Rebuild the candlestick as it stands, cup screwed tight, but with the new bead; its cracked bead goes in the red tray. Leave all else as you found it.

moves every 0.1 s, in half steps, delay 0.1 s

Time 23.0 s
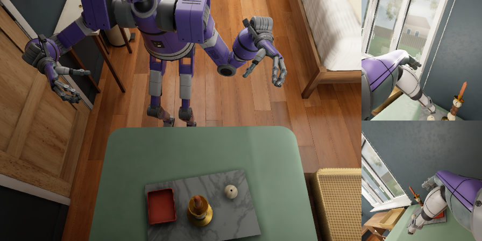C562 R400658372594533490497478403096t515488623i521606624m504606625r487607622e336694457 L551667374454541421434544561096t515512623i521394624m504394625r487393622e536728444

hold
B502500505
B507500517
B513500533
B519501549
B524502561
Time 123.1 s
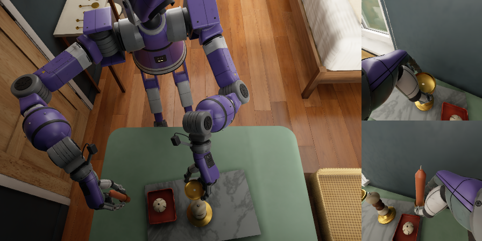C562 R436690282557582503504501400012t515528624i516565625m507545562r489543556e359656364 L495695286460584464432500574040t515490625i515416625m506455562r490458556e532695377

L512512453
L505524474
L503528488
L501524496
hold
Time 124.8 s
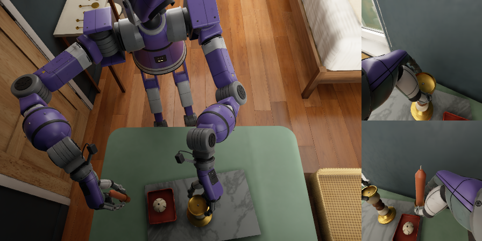C562 R436690282557582503504501400012t515528624i516565625m507545562r489543556e359656364 L496703279460584463432500574040t515490625i515416625m506455562r490458556e530696377

L500508500
hold
hold
R515500498500498500500 Lt500486499i501513499r500499500
R534500497500494500500 L501498502t500494500i501506500
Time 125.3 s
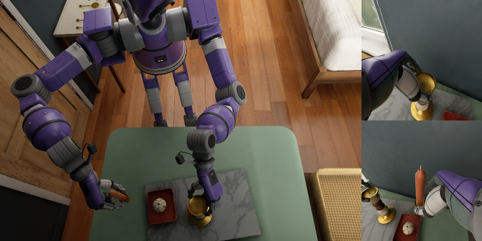C562 R436690282557582503504501400012t515528624i516565625m507545562r489543556e360656363 L496705279460584463432500574040t515490625i515416625m506455562r490458556e530697377

R562500495500488500500 L508484507t500501500i500499500r500501500
R581498495500486500500 L516470515r500501500
R595498495500484500500 L527468522i500499500
R598500493500482500500 L533484529497500503500t500506500i500495500m500501504r500501503
R602500492500480500500 L539514532494502507500i500495500m500502507r500501505e545526538
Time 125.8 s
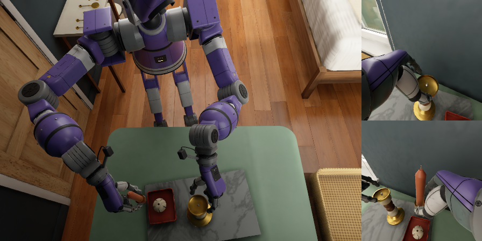C562 R455690281556582510515501401012t515528624i516565625m507545562r489543556e373656354 L500700283460583462432500573042t515491625i515414625m506455563r490458556e535697379

R605500491500480500500 L544546536493504510500m500502507r500502506
R605498491498482499500 L548574537490504512500m500500506r500501506
R605500491498482499500e592500471 L546588536490504514500m500499505
R598500493498484499500 L527592522490504512500r500500503
R590500493500486500500 L505586504491504510500
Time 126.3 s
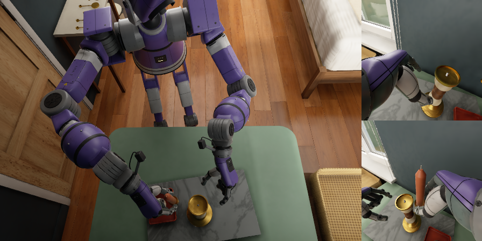C562 R484690279553582520534501406012t515528624i516565625m507545562r489543556e396657345 L511716292450575457435500576048t515496625i515410625m506457573r490460565e545710396

R568510495500488500500 L480580484493504508500
R547518495500492500500 L465568471494502507500
R522526496499496498500 L467548471
R509524498 L475532480498500501500
R502516501 L486514490
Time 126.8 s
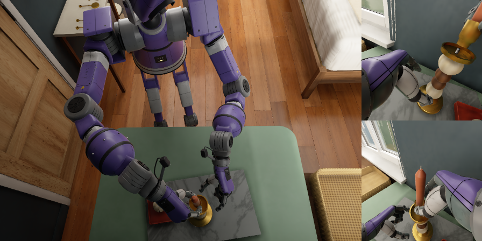C562 R494695278553582523540500408012t515528624i516565625m507545562r489543556e408661344 L504732286446571455436500577048t515496625i515410625m506456574r490460566e538715397

hold
hold
hold
R498502499501500502500
R500504500500500506500
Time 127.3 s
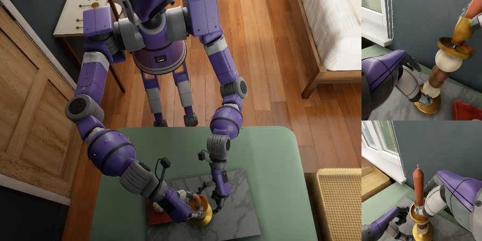C562 R495695278553582523540500408012t516528624i516565625m507545562r489543556e408661344 L504732286446571455436500577048t515496625i515410625m506456574r490460566e537716397

R500506500498500508500
R500510500498500506500
R500500500500500500500
R500500500502500501500
R498500499
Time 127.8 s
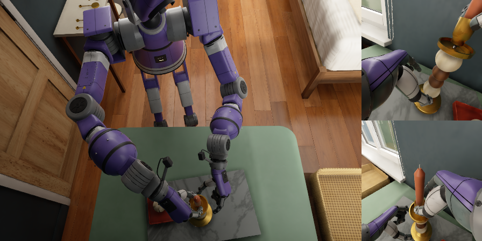C562 R495695278550583523540501408012t516528624i516565625m507545562r489543556e409660344 L504732286446571455436500577048t515496625i515410625m506456574r490460566e537716397

hold
hold
hold
hold
R500500500499500502500
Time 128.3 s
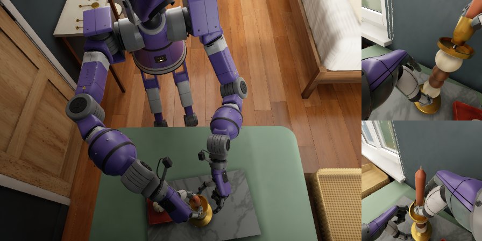C562 R495695278550584523540501408012t516528624i516565625m507545562r489543556e409660344 L504732286446571455436500577048t515496625i515410625m506456574r490460566e537716397

R498500499
R499500498
R499502498
hold
R500504500
